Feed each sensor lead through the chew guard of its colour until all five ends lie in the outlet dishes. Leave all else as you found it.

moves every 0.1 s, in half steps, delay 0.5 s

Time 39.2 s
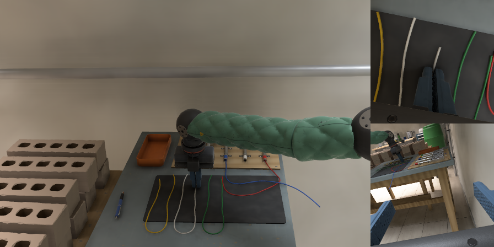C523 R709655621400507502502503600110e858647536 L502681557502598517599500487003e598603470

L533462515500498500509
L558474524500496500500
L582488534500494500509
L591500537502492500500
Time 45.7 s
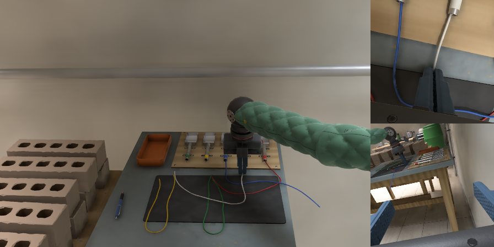C523 R709655621400507502502503600110e858647536 L539679575502599517599500488002e605609461

L506496521500500502520
L505496510
hold
hold
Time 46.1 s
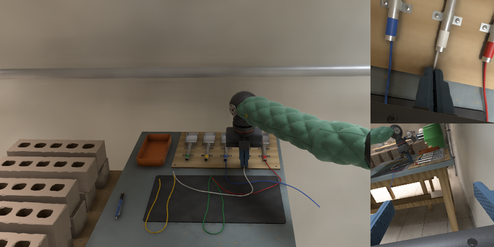C523 R709655621400507502502503600110e858647535 L541680585502599516599500488002e606612469

L502490494504498500526
L503478486506498498500e497492482
L500472470510496499500e499488460
L498470450514492499500e507486438
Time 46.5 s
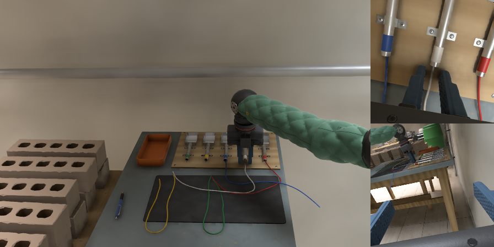C523 R709655621400507502502503600110e858647535 L542680588502599516599500488022e606613471

L500476442514492499500
L500482452512494499500
L500490470
L501494488
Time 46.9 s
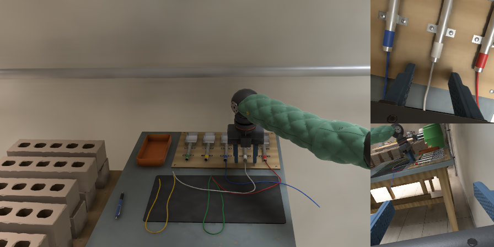C523 R709655621400507502502503600110e858647535 L542677585502598520600500490048e605611466

hold
hold
hold
hold
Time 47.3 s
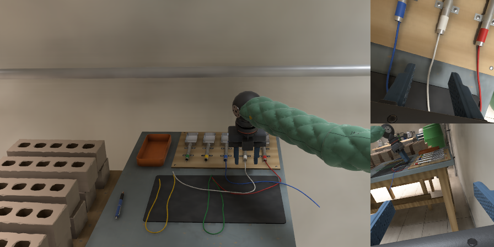C523 R710655620400507502502502600110e858647536 L541674576502596528600500495048e608609454

hold
L504496498
L504496498
hold
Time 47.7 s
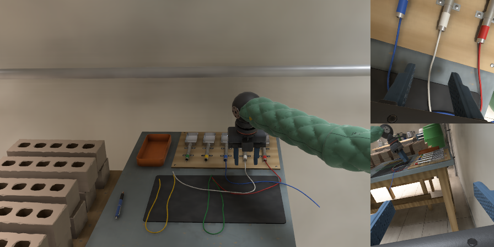C523 R709655621400507502502503600110e858647536 L541674575502596528600500495048e608609454

hold
L485490491506500500494
L461486479512502499500
L434484465518504499500
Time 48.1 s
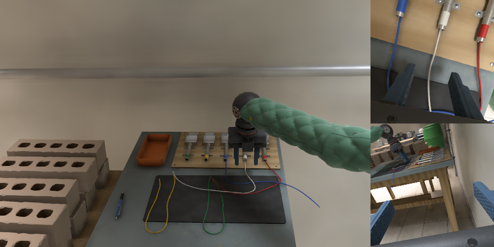C523 R709655621400507502502503600110e858647536 L541674575502596528600500495048e608609454

L415486455524506500500
L406496449524506498500
L409506451520504500500
L427512462514504499500
L450508474508502501500
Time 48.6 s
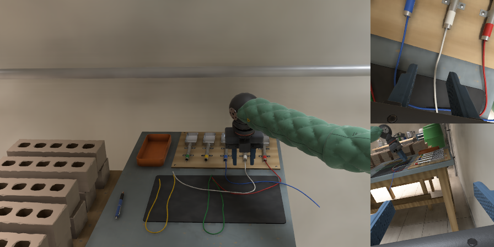C523 R709655621400507502502503600110e858647536 L537673573502595532600500494042e608608452

L475504486
L494498496502500502500
hold
hold
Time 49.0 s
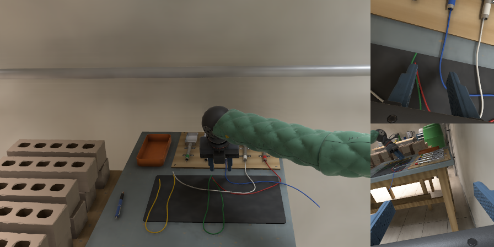C523 R709655621400507502502502600110e858647536 L516673563505588548599500490042e607608454

hold
L502496500
hold
L502496502
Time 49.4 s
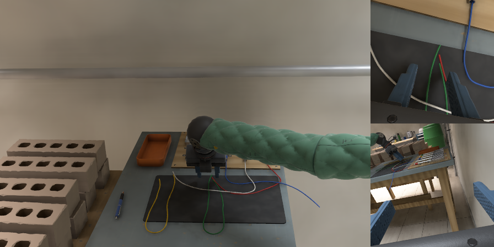C523 R709655621400507502502503600110e858647536 L511674560506586550599500489042e607608455

hold
L502496500
hold
hold
L502500496488498501471
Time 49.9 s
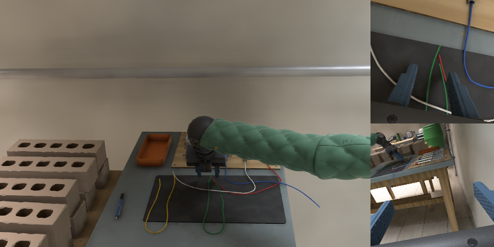C523 R709655621400507502502503600110e858647536 L511674560506586550599500489042e606608456

L500508494474496502500
L499510492468494502500
L501512490464494503500
L501510490466494503500e474480530
L501510492470494502500
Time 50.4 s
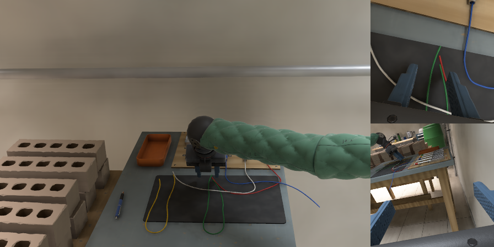C523 R709655621400507502502503600110e858647536 L511675560505587550599500489042e606608456

L500512494482498501500
L502514502
L499506512500504502500
L498500520500508502500
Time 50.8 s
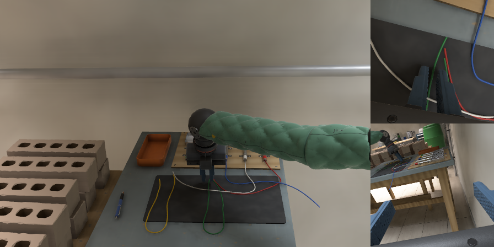C523 R709655621400507502502503600110e858647536 L510678559502597525600500493013e601603460

L498498524500508500500
L498498524500508500500
L501496514
hold
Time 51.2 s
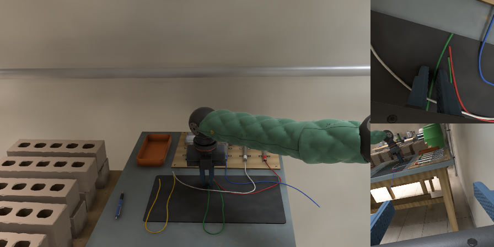C523 R709655621400507502502503600110e858647536 L510681559501598518600500494013e599603464

hold
hold
L502496500500500500497
hold
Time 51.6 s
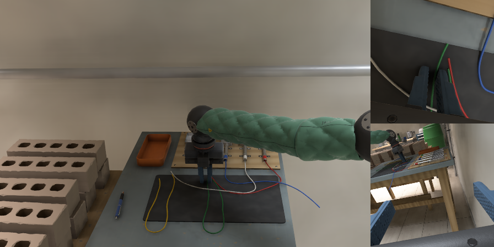C523 R709655621400507502502503600110e858647536 L509681563502598517599500488013e599604469

hold
L502496498502500500497
hold
hold
L502494500
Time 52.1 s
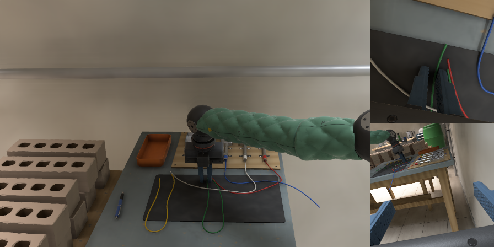C523 R709655621400507502502503600110e858647536 L509681564502599517599500488009e598604469

L502482502
L499468508
L482466523500494500500
L463478539500486500500
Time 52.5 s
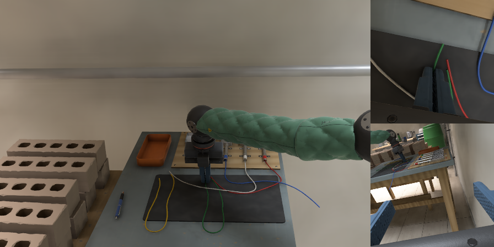C523 R709655621400507502502503600110e858647536 L509681564502598518599500488003e599604469

L446492554498482500500
L437500561498480502500
L451502559500484502500
L470504550500488502500
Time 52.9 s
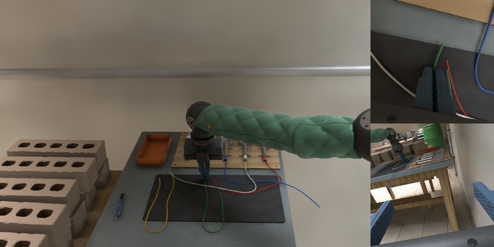C523 R709655621400507502502502600110e858647536 L507677566502598518599500490003e597603471

L487506539
L498504530500498502500
L503502518
hold
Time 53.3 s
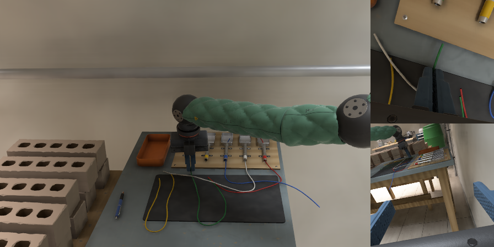C523 R709655621400507502502503600110e858647536 L495677578500598518600499502003e594602491

hold
hold
hold
hold
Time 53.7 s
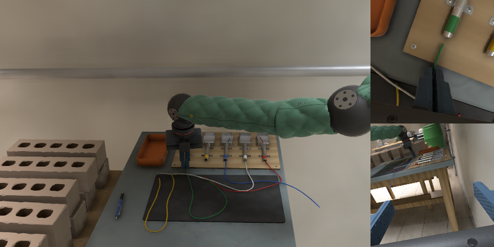C523 R709655621400507502502503600110e859647535 L493679584499598518600500505003e594602499

L504494496
hold
hold
L502496498
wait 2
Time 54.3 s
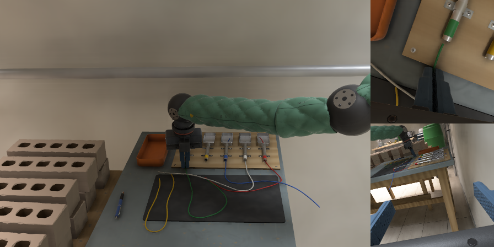C523 R709655621400507502502503600110e859647535 L493679585499598518600500505003e594602500

L504494504
L505494510500502500500
L505496512
L505496512
L507496519
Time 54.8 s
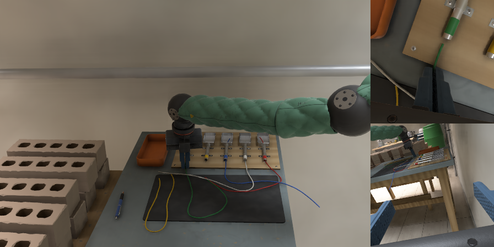C523 R709655621400507502502503600110e859647535 L493679584499598518600500505003e594602500

L506494527
L506494531
L506494529500500500517
L507496517
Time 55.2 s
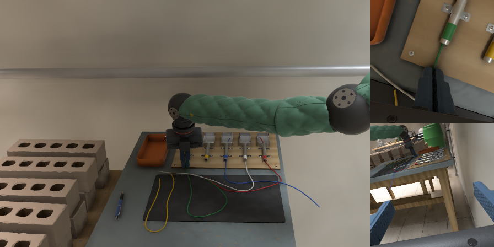C523 R709655621400507502502503600110e859647535 L493679586499598517600500504003e594602502

hold
L502494498
L502492496502500502528e496492506
L503480484510498501500
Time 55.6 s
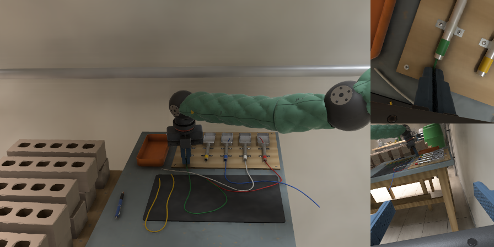C523 R709655621400507502502503600110e859647535 L494680592500598517600500504003e594601508

L504468468516494501500
L505466454518494501500
L506474452518494501500
L503484466
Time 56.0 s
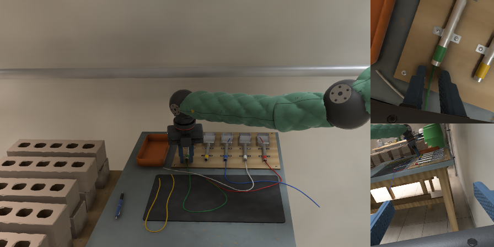C523 R709655621400507502502503600110e859647535 L494679593499598518600500504041e594601508

hold
hold
hold
L502496498
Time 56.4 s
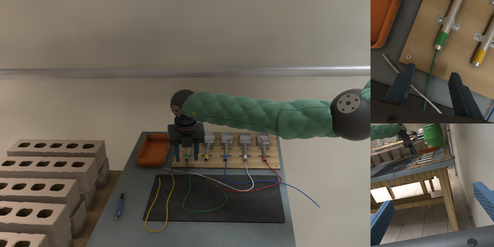C523 R709655621400507502502502600110e859647535 L495674587498596527600500507048e594603496

hold
L505496486498502500466
L508502473496504500500
L509510455490506499500
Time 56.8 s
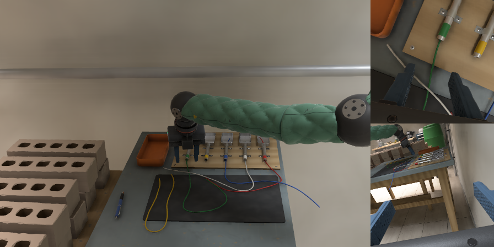C523 R709655621400507502502503600110e858647536 L495674584497595531600500509048e595604490

L511514439486508499500
L511516439486510501500
L510520449490508501500
L508518469494504500500
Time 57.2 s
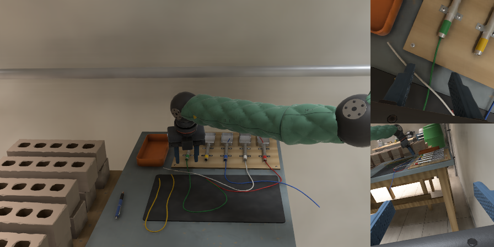C523 R709655621400507502502503600110e859647535 L495674582498595530600500508040e595604490

L505516486
L504508496498502500500
hold
hold
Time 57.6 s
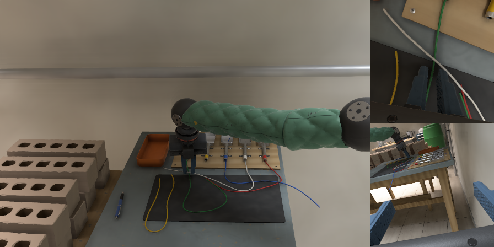C523 R709655621400507502502502600110e859647535 L497679570499598521600501501014e596603482

L502496498500500500486
hold
hold
hold
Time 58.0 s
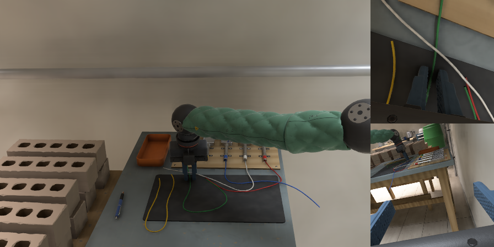C523 R709655621400507502502503600110e859647536 L497681568500598519600500500014e596603482

L504496502
L503488514
L500482528
L496484548
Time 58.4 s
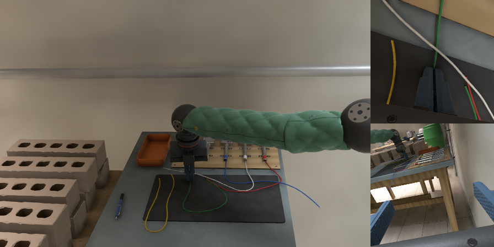C523 R709655621400507502502503600110e859647535 L497681568500598519600500500001e596603482

L493492562
L493496564
L494494552500498500521
L500494530
L501494508500500502500
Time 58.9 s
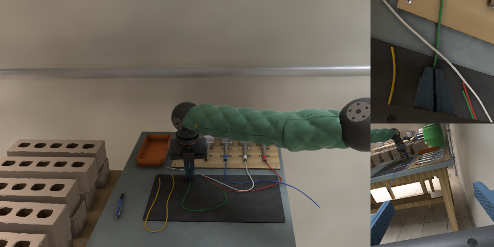C523 R709655621400507502502503600110e859647536 L497680572500598519600500500001e595603487

hold
L502492496502500502504
L503482486504500500500e495492490
L500470474508500501516
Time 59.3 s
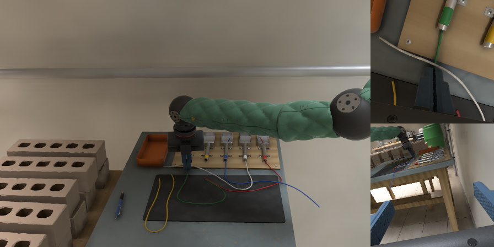C523 R709655621400507502502503600110e859647535 L495680584501598519600499501001e594602499

L489460457518500499500
L480462448528500500500
L469474437536500501500
L464492439538502501500
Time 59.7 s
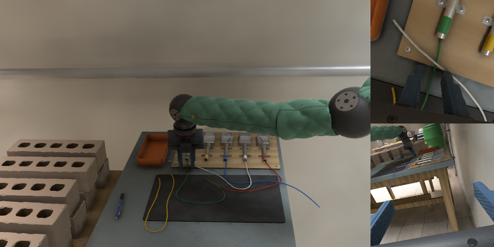C523 R709655621400507502502502600110e859647535 L495679584500598519600500500026e594602498

L468506449532500500500
L479510464522500500500
L491506481
L497498492504500500500
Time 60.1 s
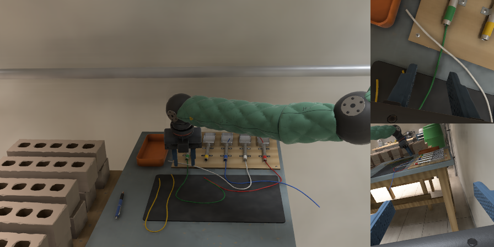C523 R709655621400507502502503600110e859647535 L491672575500594534600500500042e595602484

L502494498
hold
hold
hold
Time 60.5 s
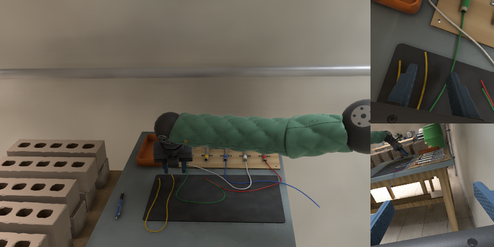C523 R709655621400507502502503600110e858647536 L485674566500585552600500500042e596604482

hold
L504494504
hold
hold
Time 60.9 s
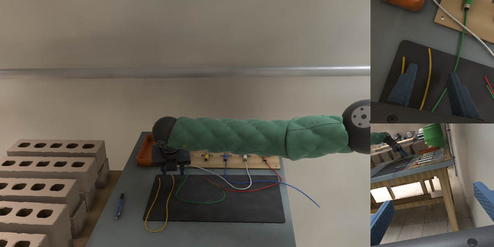C523 R709655621400507502502503600110e859647536 L485674565500585553600500500042e596604481

hold
L504502500488498501471
L502508502474494500500
L502510504466492499500
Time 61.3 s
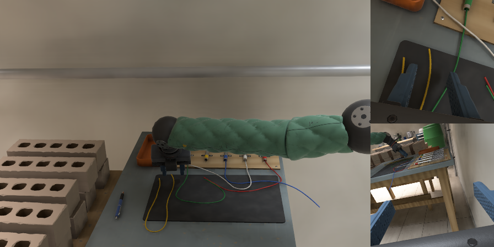C523 R709655621400507502502503600110e859647536 L485674566500585553600500500042e596604482

L502512502464492497500
L504512502466492497500
L504510502468492500500
L502512498480496500500
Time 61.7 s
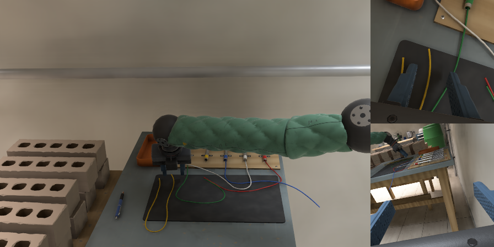C523 R709655621400507502502502600110e859647535 L485676567499589545600500502030e595603484

L502512498
L504508496
hold
hold
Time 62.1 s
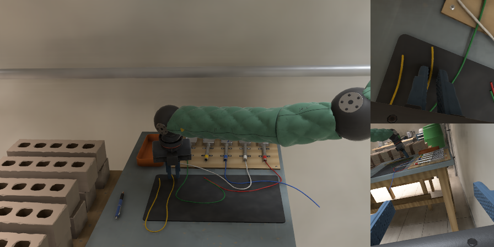C523 R709655621400507502502503600110e859647536 L484679567499598522600500508013e592599492

L504496500500498500497
L504496502500498500496
hold
L504496500500502500497
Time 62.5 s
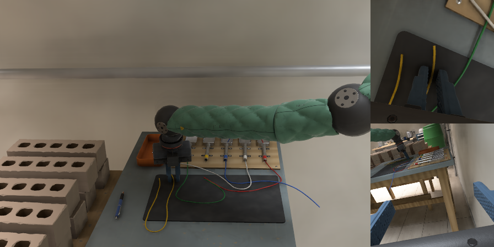C523 R709655621400507502502502600110e859647535 L484681567499598519600500508013e592599494

hold
hold
L504494498
L504482500
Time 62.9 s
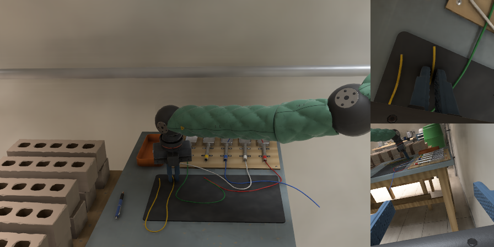C523 R709655621400507502502503600110e859647536 L484681567498598519600500509009e592599494

L506468504
L523464512502508500500
L545474519500520500500e501502482
L562486527500530500500
L568494531500534500500
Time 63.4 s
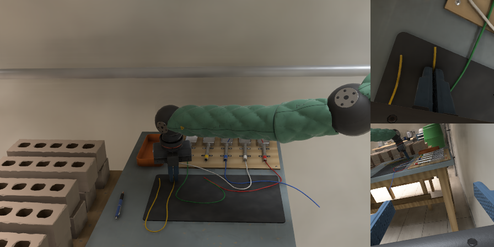C523 R709655621400507502502503600110e859647535 L484681567499598519600500508003e592599494

L574502536500536500500
L570502535500534500500
L555504536502526500500
L541506535502518498500
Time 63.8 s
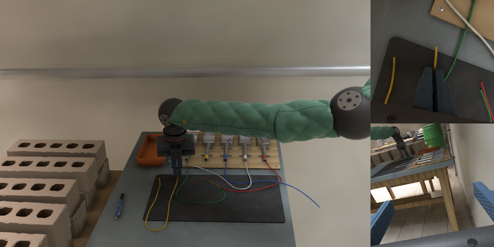C523 R709655621400507502502503600110e859647535 L489676570500598519600500501003e592599489

L526508532500510498500
L514506527
L509502517
hold
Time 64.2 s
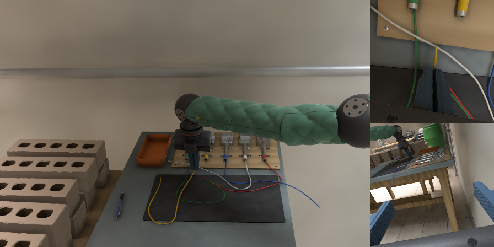C523 R709655621400507502502503600110e859647536 L503677577504598518597501477003e595602484

hold
L502494498
hold
L502496500
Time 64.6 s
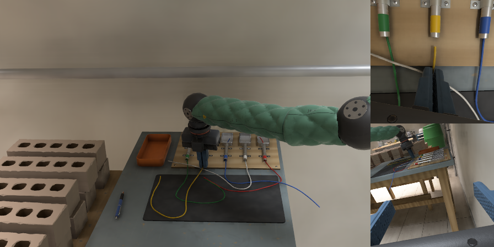C523 R709655621400507502502503600110e859647536 L508679584506598518595500468003e596604488

hold
L502498498
hold
hold
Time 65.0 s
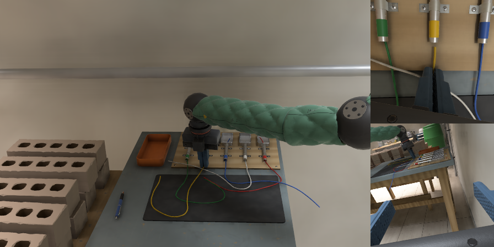C523 R709655621400507502502502600110e859647535 L509679584506598518595500468003e596604488

L502494498
hold
L502494502
L502494506
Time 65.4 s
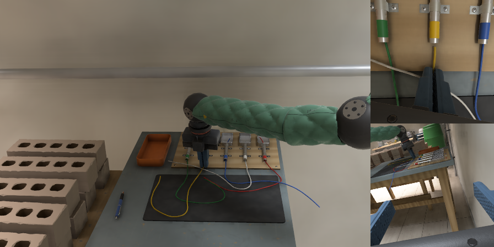C523 R709655621400507502502503600110e859647536 L509679585506598518595500468003e596604488

L501496510
L503496510
L505496512
L505494516
L504494522
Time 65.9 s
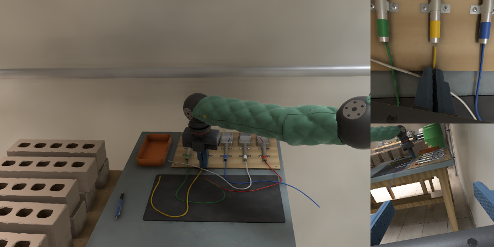C523 R709655621400507502502503600110e859647535 L508679585506598518595500468003e596604489

L506496525
L506496521500500502517
hold
hold
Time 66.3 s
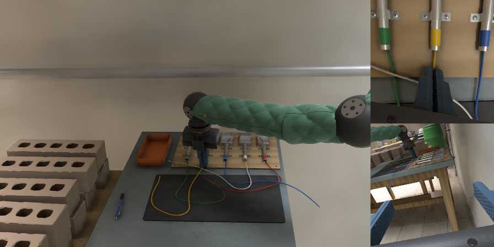C523 R709655621400507502502503600110e859647535 L509679588506598518595500468003e596605492

hold
hold
hold
L501488492504500498528
